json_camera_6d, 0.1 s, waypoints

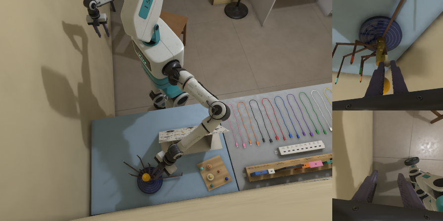R -460 -558 1473, 5 41 91, 100 -7 -3, 52. L -67 385 1175, -45 68 58, 64 70 -32, 16. Base. Camera 1395, -5 -41 -91
{"right": {"position": [-0.460, -0.558, 1.473], "rotation": [-0.050, -0.911, 0.410, 0.997, -0.066, -0.025], "gripper": 0.052}, "left": {"position": [-0.067, 0.385, 1.175], "rotation": [0.622, -0.227, 0.749, 0.639, 0.700, -0.318], "gripper": 0.016}, "base": [0.000, 0.000, 0.000]}

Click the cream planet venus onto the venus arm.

{"right": {"position": [-0.460, -0.558, 1.472], "rotation": [-0.051, -0.909, 0.413, 0.997, -0.067, -0.026], "gripper": 0.052}, "left": {"position": [-0.068, 0.385, 1.175], "rotation": [0.635, -0.243, 0.734, 0.638, 0.700, -0.320], "gripper": 0.000}, "base": [-0.001, 0.000, 0.001]}
